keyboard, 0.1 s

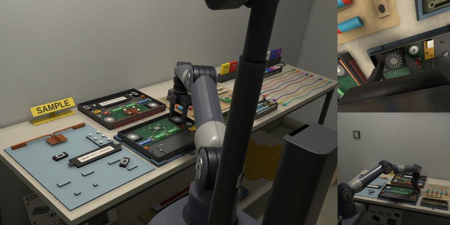R 120 774 1544, 0 100 0, 72 0 -69, 61. Base. Camera 809, 5 44 90, 99 -10 0

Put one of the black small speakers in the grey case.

> d1 r6
